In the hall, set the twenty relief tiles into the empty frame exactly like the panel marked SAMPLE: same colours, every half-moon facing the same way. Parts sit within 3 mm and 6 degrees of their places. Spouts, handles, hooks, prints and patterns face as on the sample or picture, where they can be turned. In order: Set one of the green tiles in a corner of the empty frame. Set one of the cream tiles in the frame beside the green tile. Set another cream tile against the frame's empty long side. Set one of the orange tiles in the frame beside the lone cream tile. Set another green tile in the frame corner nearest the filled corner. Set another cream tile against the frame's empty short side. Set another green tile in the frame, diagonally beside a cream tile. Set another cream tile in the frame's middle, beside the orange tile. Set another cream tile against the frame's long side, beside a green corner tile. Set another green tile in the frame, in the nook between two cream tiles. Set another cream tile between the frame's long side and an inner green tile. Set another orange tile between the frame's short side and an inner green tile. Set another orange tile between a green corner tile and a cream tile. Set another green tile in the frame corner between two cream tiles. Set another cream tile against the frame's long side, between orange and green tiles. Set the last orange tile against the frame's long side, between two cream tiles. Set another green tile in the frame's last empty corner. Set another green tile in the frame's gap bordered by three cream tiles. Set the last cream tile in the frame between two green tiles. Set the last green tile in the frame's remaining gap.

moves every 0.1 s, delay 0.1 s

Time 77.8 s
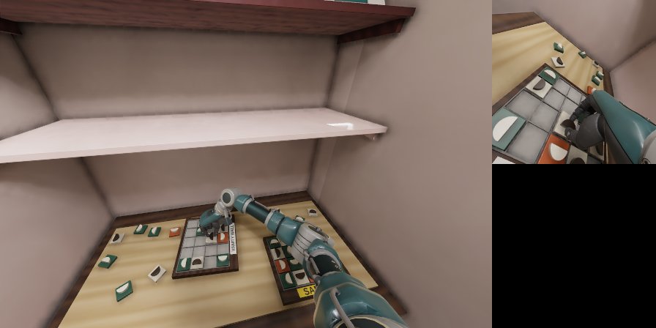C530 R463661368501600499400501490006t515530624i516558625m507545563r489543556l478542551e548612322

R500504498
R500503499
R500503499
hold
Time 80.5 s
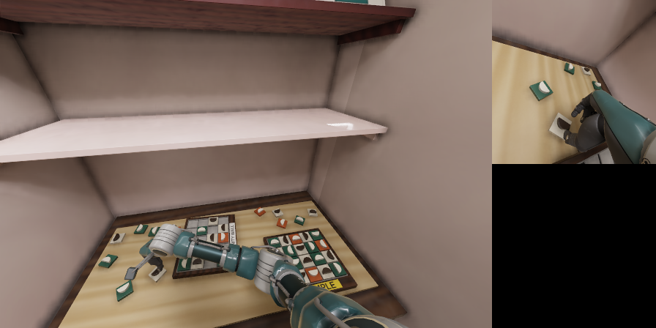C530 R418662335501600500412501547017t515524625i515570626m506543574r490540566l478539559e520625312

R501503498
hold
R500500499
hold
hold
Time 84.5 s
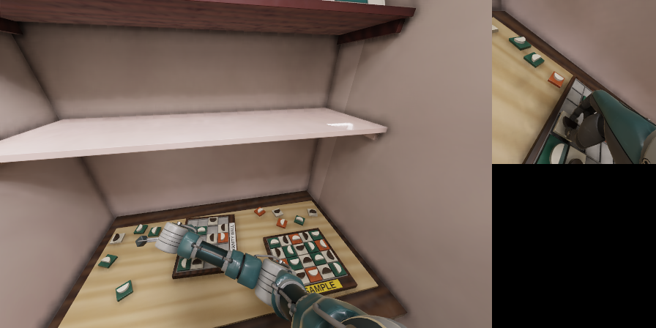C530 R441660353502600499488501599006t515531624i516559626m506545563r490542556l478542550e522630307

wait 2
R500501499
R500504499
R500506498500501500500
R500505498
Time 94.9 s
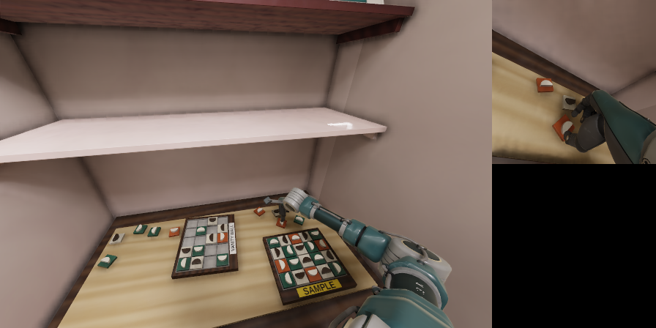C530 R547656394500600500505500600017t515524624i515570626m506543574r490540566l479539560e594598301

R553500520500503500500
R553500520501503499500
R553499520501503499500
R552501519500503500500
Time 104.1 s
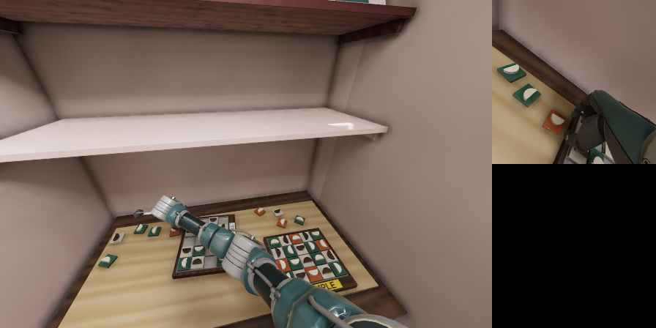C530 R421659380501600500479501598017t515524624i515570626m506544571r490541563l479540556e500613314

R493513500m500500502r500500502
R500508499500499500500m500500502l500500502
Rr500499501
Rr500499501
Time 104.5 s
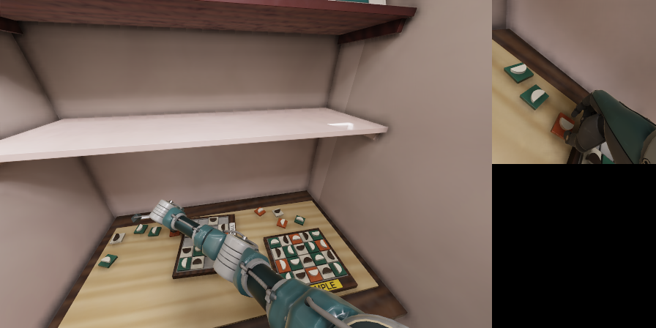C530 R418664381500600500476500597017t515524624i515569626m507543573r490541565l478539559e495611312

hold
R500500498t500502500i500496500l501500500
R499506499t500504500i500494500
R499512499501501500500t500504500i500493499
R499510499t500504500i501493499
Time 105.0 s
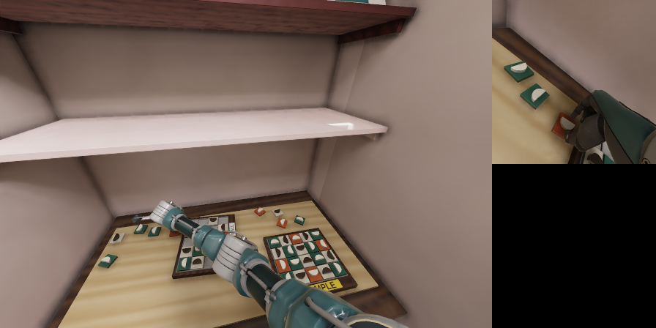C530 R417666381500600500476500597012t515527624i515565626m507543574r490540566l479539559e495611312

R500505498t500504500i501494500
Rt500504500
Rt500501500i500500499
Rt500504499i500495498m500500499r500500499l500500499
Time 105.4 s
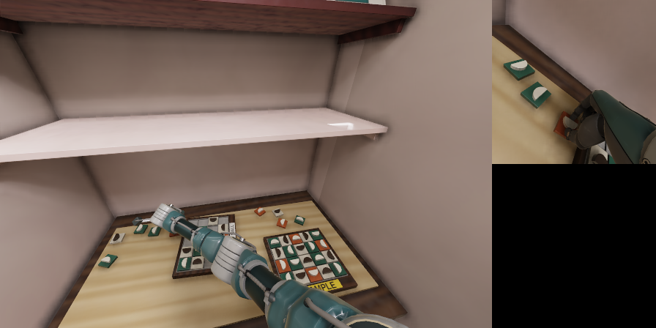C530 R417668381500600501477499597007t515530625i516560626m507543574r490540566l479539559e494611311

Rt501509497i501491496m500500497r500500497l500500497
Rt501510497i502490497
R500494498t501510497i502489497m500500497r500500497
R501486499m500500497r500500497l501501498
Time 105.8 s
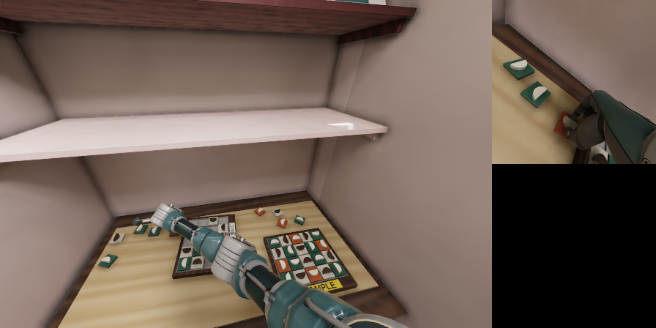C530 R417668381500600500477500597005t515531624i516560625m507543571r490540563l479539557e494611311

R508475501500501500500m500500497r500500497l501501498
R518468504500502500500m500500497r500500497l500501498e518497512
R531471509500504500500e526500514
R540480512499504499500m500500497r500501497l500500498e530502513
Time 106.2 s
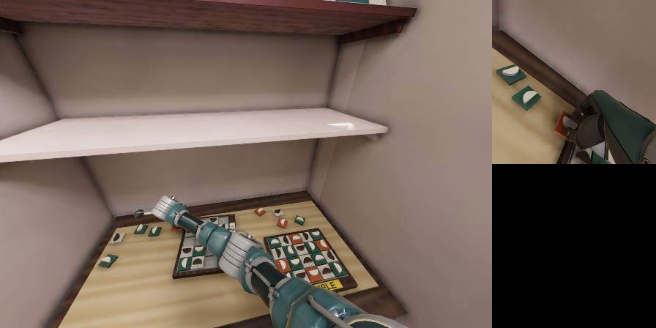C530 R423658383500600501479499598005t515531624i516559625m507544568r490540560l479541554e499612314

R545490513499504499500
R545497514500504499500m500500497l500501498
R543505513500504499500r499501498l500501498
R537510511499503499500
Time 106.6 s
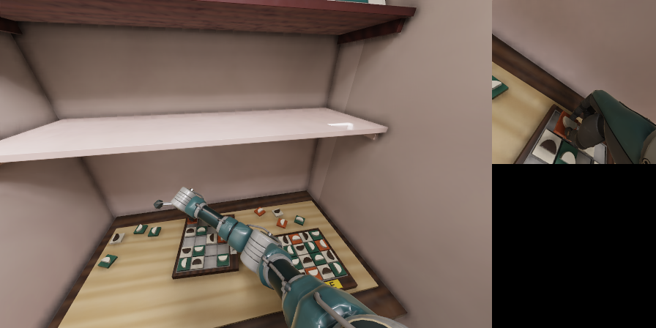C530 R441655389501600500485500599005t515531624i516559625m507544565r490541558l479541552e512614318

R522513506m500501499r500501499
R508513501500501500500
R500508498m500501499r500502499
hold
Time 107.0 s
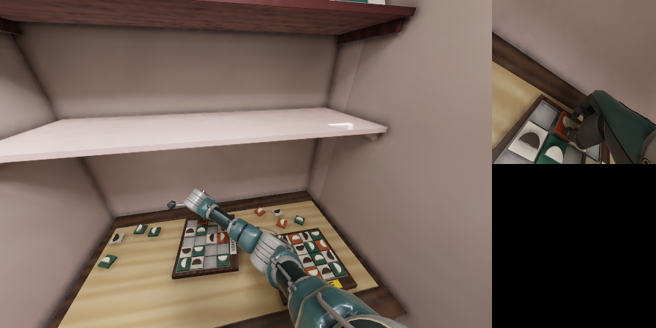C530 R449660391501600499488501599006t515531624i516559625m507545563r490542556l478542551e519616318

hold
hold
R500502499
R500505499501501500500
R499506499
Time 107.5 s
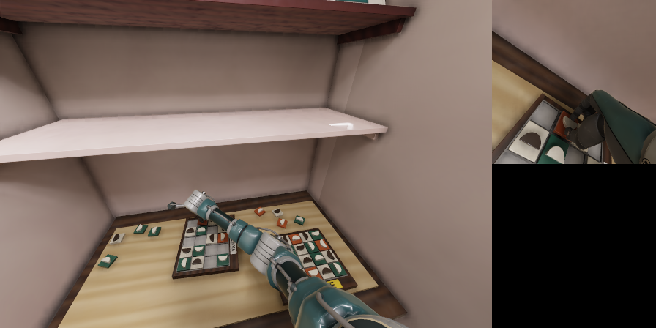C530 R449661391501600499488501599006t515531624i516559625m507545563r490543556l478542551e519617318

R499505499
R500503499
R500503499
hold
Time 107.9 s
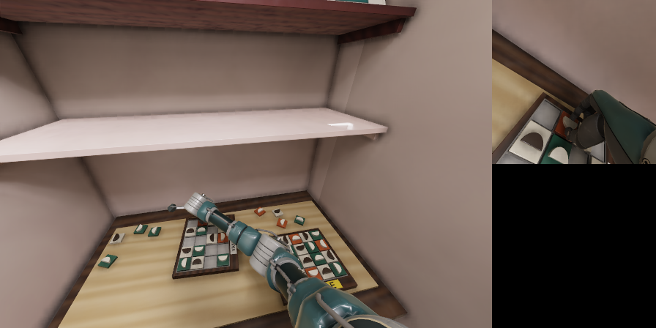C530 R449663391501600500489500599006t515531624i516559625m507545563r490543556l478542551e519618317

R500500498
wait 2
Rt501508498i501492497
R500499499t500503499i500497499
R500498499t500499500i500501500
R500496499t500499500i500501500
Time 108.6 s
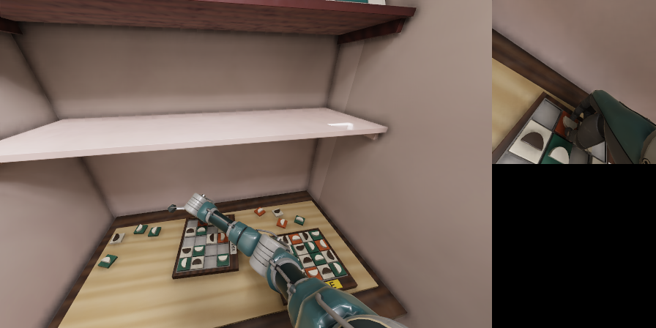C530 R449664392501600500489500599006t515531624i516559625m507545563r490543556l478542551e519618317

R500492498t500498500i500502500
R503486499500499500500t500498500i500502500
R515483503500496500500t500495500i500507500m500500502r500499501l500499501
R529484507500493500500t500496500i499507500r500499502e530495508
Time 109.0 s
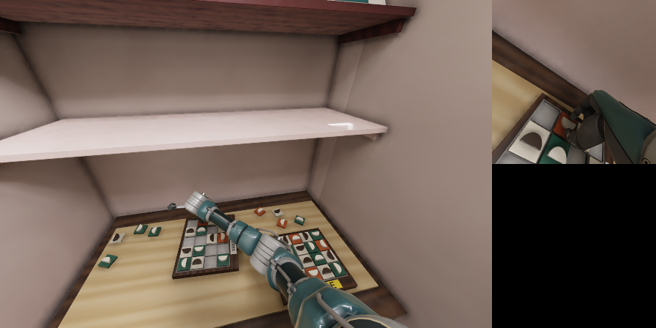C530 R449661392501600500488500599010t515528624i516562625m507545563r490543556l478542551e519617318

R544490511500490500500m500498507r500498506l500498505
R551495513500488500500i499503500m500498508r500499504l501499504
R553499514500488501500m499499507r500497504l501498504
R552499514500487501500m500499503r500499505l501499503
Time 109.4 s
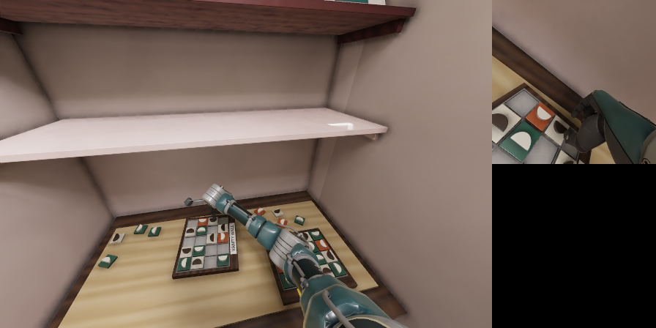C530 R465657396501600500475500597016t515525624i515569625m507543569r490541560l478540555e536616320

R553500514500487500500m500500502
R553499514500487500500m500501502r500501503l500500502
R553499514500487500500
R554500514501487500500r500500501l500500501
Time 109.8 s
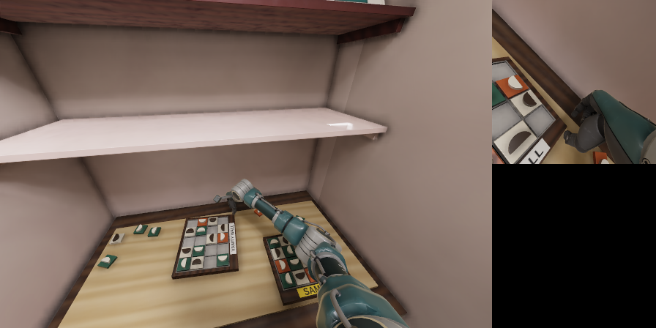C530 R487657403501600500457500590017t515524624i515570625m507543573r490540565l479539558e553612320

R554501514501487500500
R553502514500488500500
R547506513500490500500
R539512510500492500500
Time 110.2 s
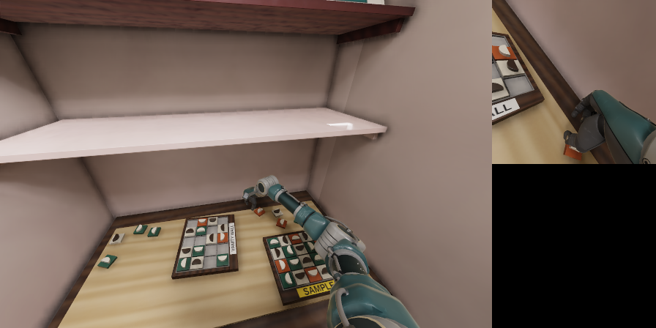C530 R509657410500600500441500581017t515524624i515570625m506543574r490540566l479539559e564607319

R524514505500495500500
R510512501
R501507499
R500502498
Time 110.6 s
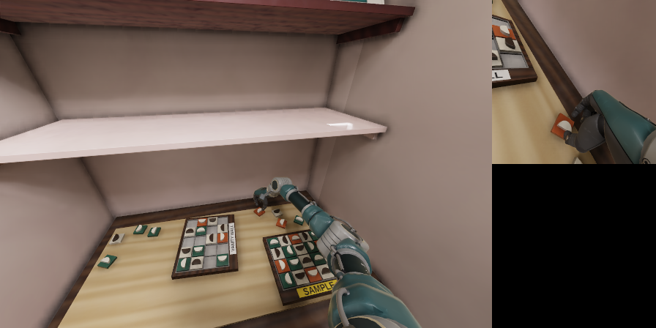C530 R520662413499600500435500576017t515524624i515570625m506543574r490540566l479539559e565607319

hold
R500499498500499500500
hold
hold
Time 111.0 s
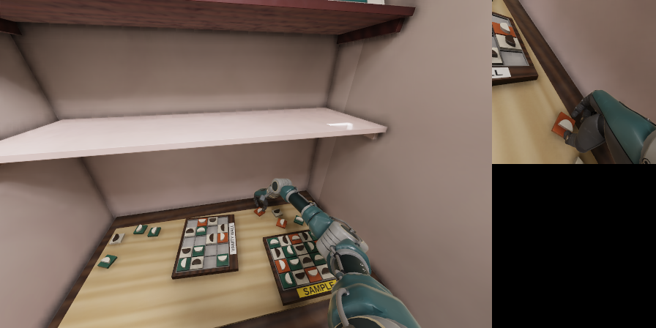C530 R521663413500600500434500576017t515524624i515570625m506543574r490540566l479539559e565607319

R499506499t500502500i500498500
R498512501t500504500i500495500
R498511500
R499505499t500504500i500495500
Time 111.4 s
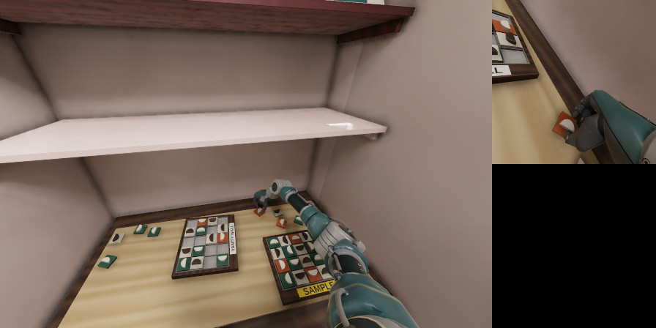C530 R520666414499600500434500575015t515526624i515568625m506543574r490540566l479539559e563608319

Rt500503500i500495500
Rt500503500i501495500
Rt500503500i501495500
Rt500504500i501495500
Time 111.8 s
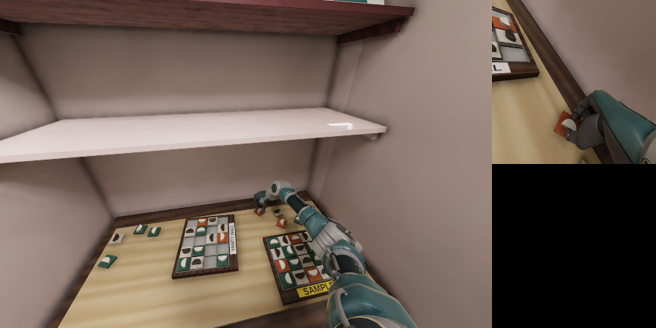C530 R520667414499600500434500575008t515529624i515562625m506543574r490540566l479539559e562608320

R500499499t500501500i500498500
R500494498t500505499i500495498m500500499r500500499l500501500
R499487497501501500500t500510497i501491496m500500497r500500497l501501498
R494475491501503500500t501511496i502489496
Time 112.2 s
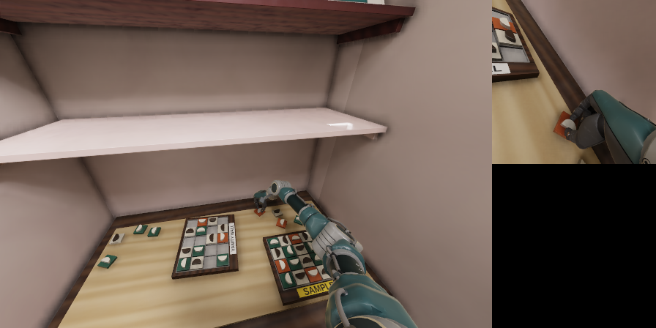C530 R520666414500600500434500575006t515530625i516560625m506544574r490540565l479539559e562608319

R488468482500505500500t501512497m500500497r500500497l501500497
R480472471500507500500i502489497m500500497r500500497e523493492
R473481463500509500500m500500497l500500498e521495491
R469491459499510500500m500500497r500500497l500500498
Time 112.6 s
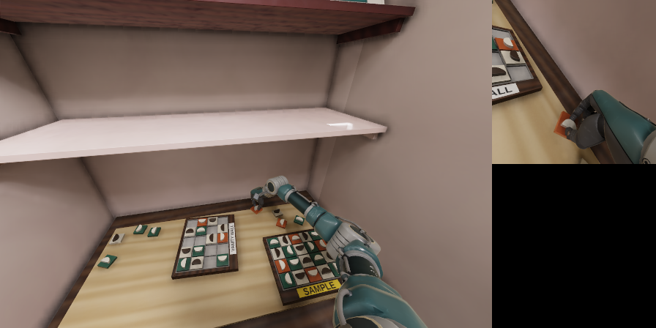C530 R514655406500600501441499581005t515531624i516559625m506544570r491540562l479539556e571605317

R468496458499510500500
R468499458499510500500m500500497r500500497l500501498
R468499458499509500500
R468499457499509500500m500500497r499501498l500501498
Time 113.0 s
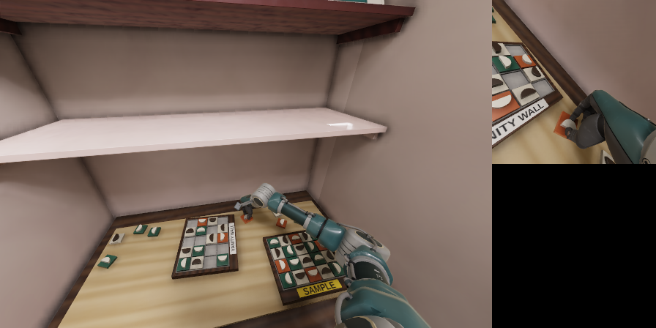C530 R501654389501600501453500588005t515531624i516559626m507544566r491540559l479540553e575607313

R468499458500510500500
R468499458500510500500t502511496m500501498
R469499458499510500500m500501498r500501499l500501499
R469499458499510500500
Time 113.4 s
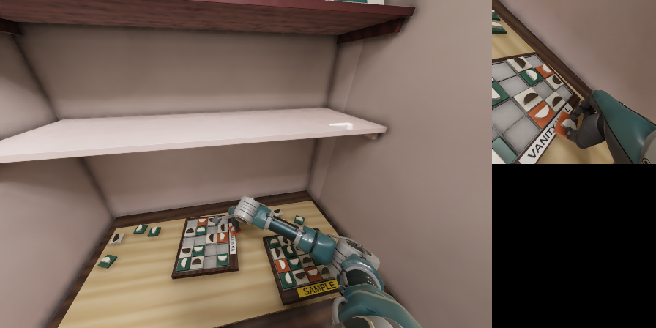C530 R488654372501600501466500594005t515531624i516559626m507545564r490541557l478541552e571614311

R468499459500509500500
R468499459500509499500t502511497r500502499
R469501459499509499500
R471505462499508500500e469517494
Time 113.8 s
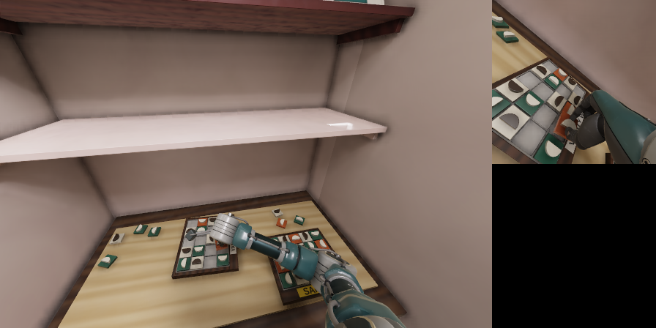C530 R475654355502600500480500598006t516531624i516559626m507545563r490542556l478542551e559623308

R475509467500506500500e475514493
R485512480500504500500
R494513491
R500509498
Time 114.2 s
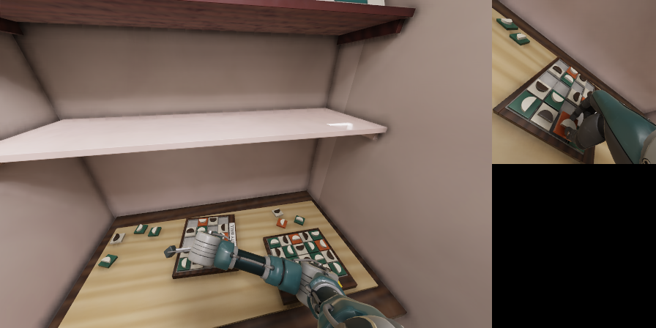C530 R467658344502600500488500599006t516531624i516559626m507545563r490543556l478542551e549630306

hold
hold
hold
R500502499502501501500
R501504499503502502500
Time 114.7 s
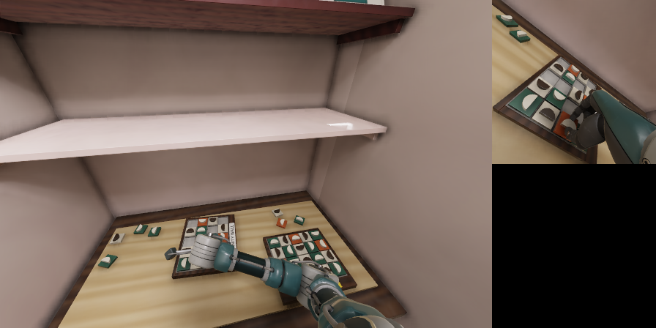C530 R467660344502600500488501599006t516531624i516559626m507545563r490543556l478542551e549631305

R501506499
R500505499501501501500
R499505499
R499504498
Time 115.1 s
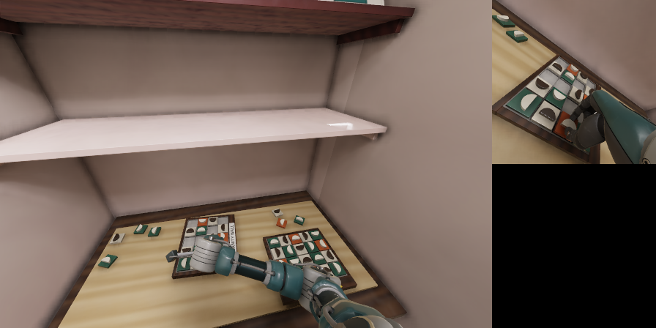C530 R467662344499600502490498599006t516531624i516559626m507545563r490543556l478542551e550632303

R500502498
hold
R500499499
hold
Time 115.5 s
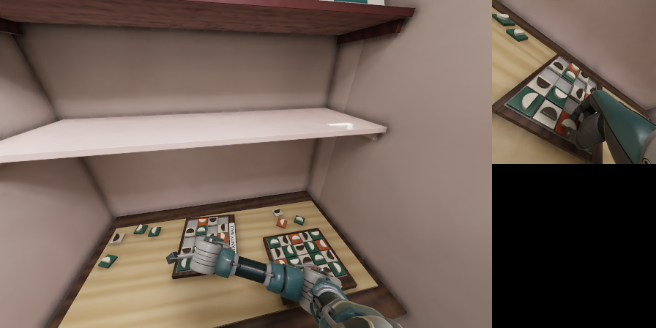C530 R467664344499600502490497599006t516531624i516559626m507545563r490543556l478542551e550632302

Rt501508498i501492497
Rt500503499i500497499
Rt500499500i500501500
R500498499t500499500i500501500
R500496499t500498500i500502500
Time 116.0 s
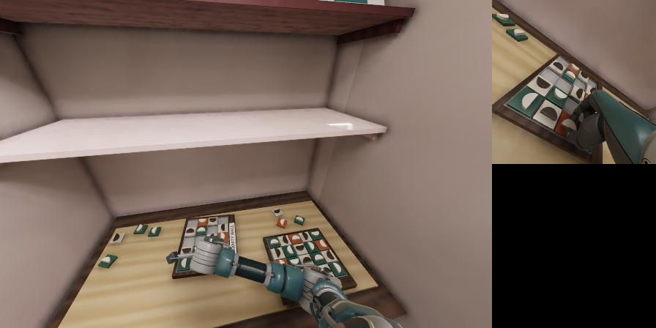C530 R467664344499600502490497599007t516530624i516560626m507545563r490543556l478542551e550632303

R500492499t500498500i500502500
R502488500500501499500t500495500i499507500m500500502r500499501l500499501
R514485506500503499500i499507500r500499502l500500503
R527485513500504500500m500499507r500498506l500499503
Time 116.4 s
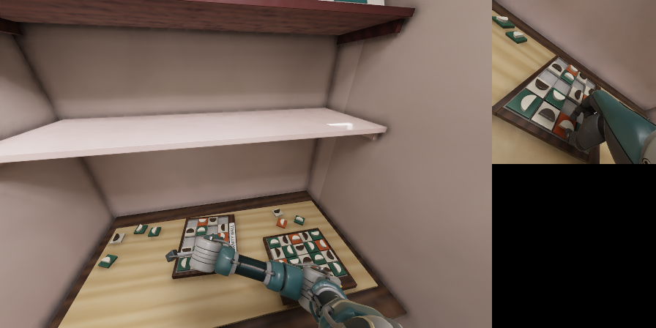C530 R467661344500600503490497600012t516527624i516564626m507545563r490543556l478541551e550631303

R539490518500506500500m500499504r500499504l501498506e532486504
R544496522500508500500i500501500m500499507r500497504
R546499523499508500500m500500505r500498503l500500503
R547500523499508500500m500500505r500499503l500500502
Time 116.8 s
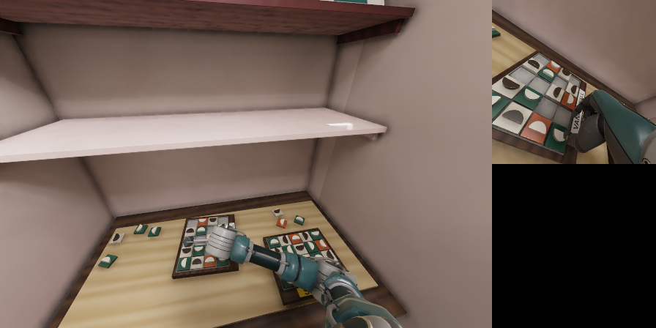C530 R482656352500600502499498600017t515524624i515569626m507544569r490540561l479539557e561626305

R547500523500509500500
R547500523500509500500
R546499523500508499500r500501501e530479497
R546499523500508499500r500501501e528477498
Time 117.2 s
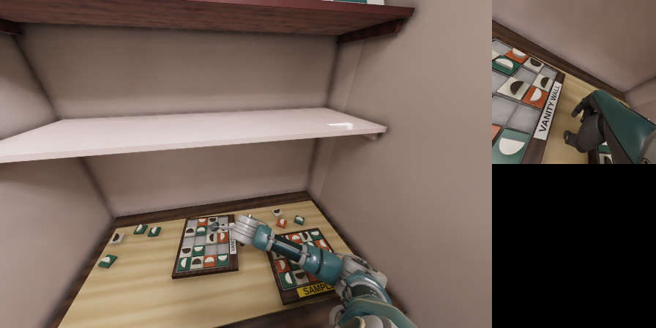C530 R501657362500600501511499599017t515524624i515569626m507543574r490539564l478539559e574620303

R547500524500509500500r500501501
R547500523500509500500r500500501
R547500523500508500500
R546500523500508500500
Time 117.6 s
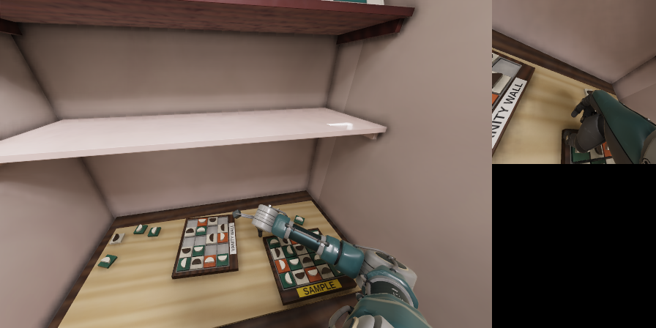C530 R521657373500600501523499597017t515524624i515569626m507543574r490540565l478539559e585611301

R547499523500509500500
R547499523500509499500e513483499
R547500523500508499500
R547500524500508500500
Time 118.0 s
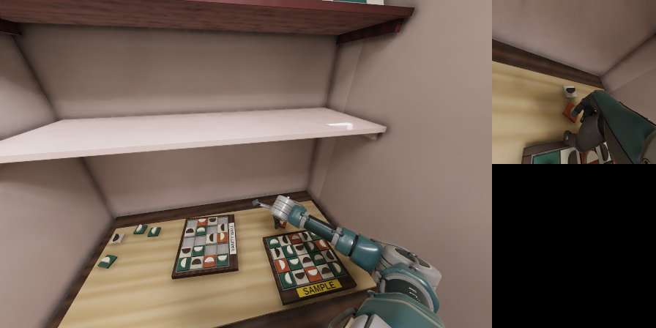C530 R541656383500600501535500594017t515524624i515569626m507543574r490540566l478539559e591604300

R547500523500509500500
R546501522500509500500
R542505521500507499500
R536509518501505499500
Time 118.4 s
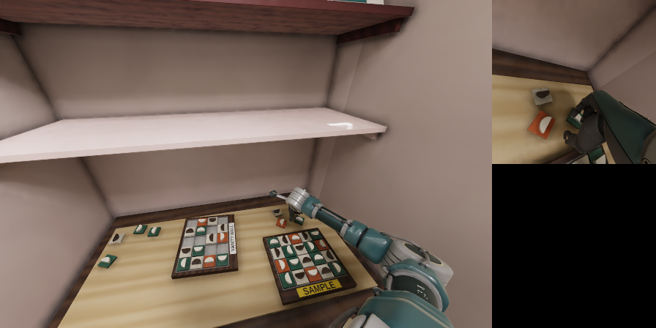C530 R560657393500600500546500589017t515524624i515569626m507543574r490540566l478539559e593600300

R522512510
R509511503
R502507500500501500500
hold
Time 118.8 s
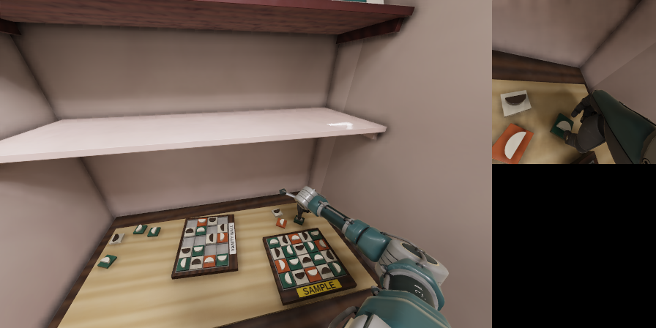C530 R570661399500600500550500587017t515524624i515569626m507543574r490540566l478539559e592602301

hold
hold
R499506498t500502501i500496500
R499512499t500504501i500494500
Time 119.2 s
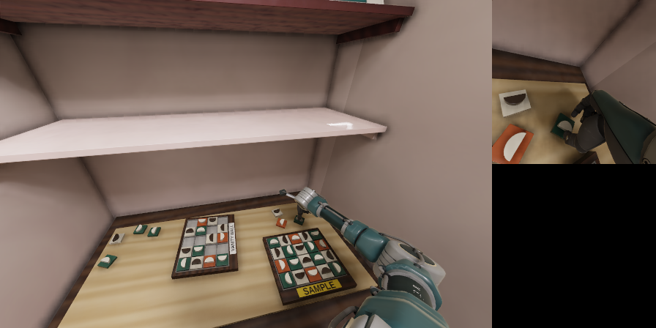C530 R571662399500600500551500586017t515524624i515569626m507543574r490540566l478539559e591602301

R499511499i500494500
R500505499501499500500t499506500i500494500
Rt499506500i500494500
Rt500506500i501494500
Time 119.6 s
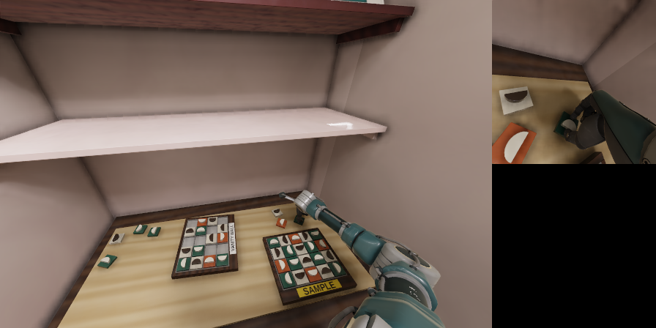C530 R571666399500600500550500586010t515528625i515563626m507544574r490540566l478539559e590605301

Rt500501499i501493499
Rt500506498i501494498
R500499498t500511497i501491497m500500498r500501498l501500499
R499494498t501515496i502489496m500500497r500500497l501500497
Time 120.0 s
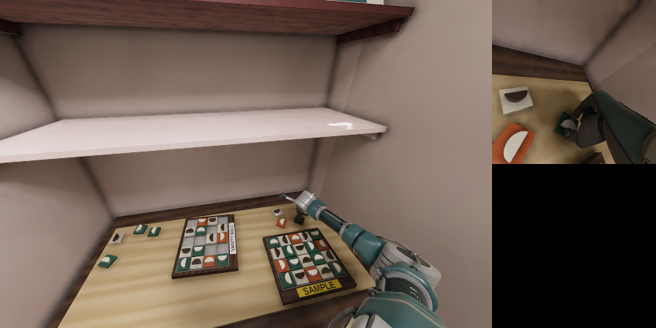C530 R571666400500600501550500587006t515530625i516559626m507544574r490540566l478539559e590605301

R498487498m500500497e503491503
R490475498500497500500i502488496m500500497r500500497l501500497
R479469497500494500500m500500497r500500497
R463473497500492500500m500500497l500500498
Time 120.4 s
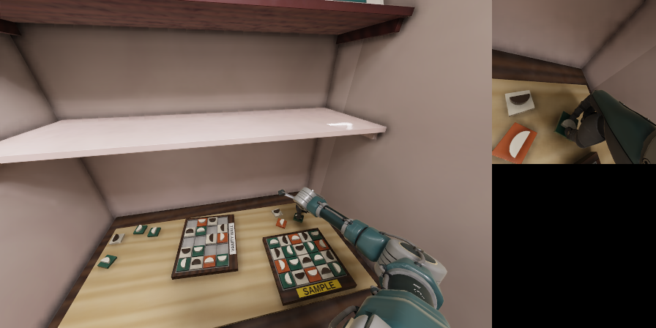C530 R568660399500600500548500588005t515531625i516559626m507544570r491540562l479539556e592601301

R451482497500491500500m500500497r500500497l500500498
R443491497500489500500
R442496497500489500500m500500497r499501497l500501498
R442499496500489500500
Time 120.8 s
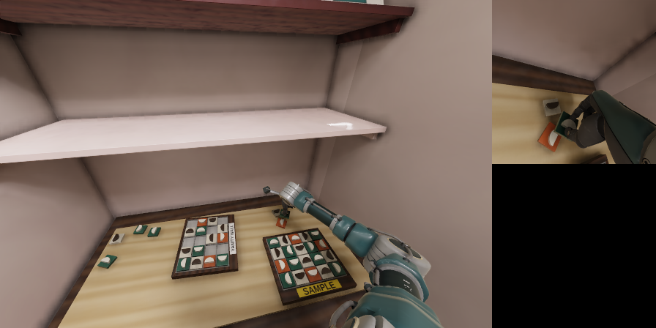C530 R547654398500600500535500594005t515531625i516559626m507544567r491540559l479539553e588603305

R442498496500489500500m500500497
R442498496500489500500r500501499l500501499
R442498497500489500500
R443499496500489500500m500501499r500501499l500501499
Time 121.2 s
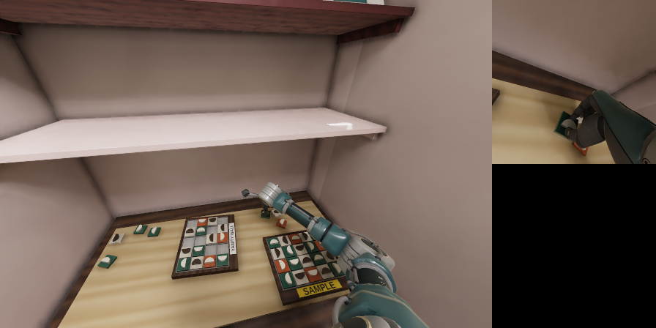C530 R523654397501600500520500598005t515531625i516559626m507544564r490541557l478541552e576610310

R443499496500489500500
R443498496500490500500
R442498496500490500500r500502499
R442499497501489500500
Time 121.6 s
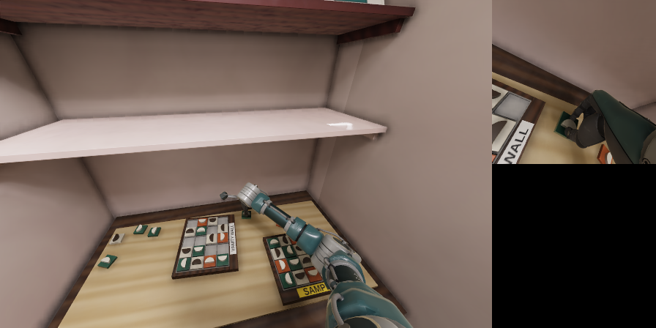C530 R499654396501600499505501600006t515531625i516559626m507545563r490542556l478542551e561615315

R444500497501489500500e463502510
R450504496500491500500e466501508
R458509496500493500500
R475512497
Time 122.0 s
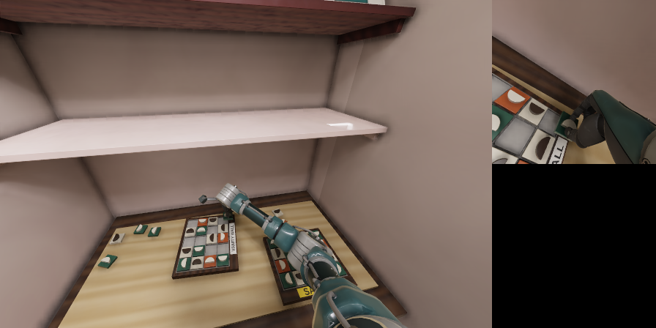C530 R477656395502600499490501600006t515531625i516559626m507545563r490543556l478542551e546617319

R491512498
R500507499
R501502499500499501500
R500499499
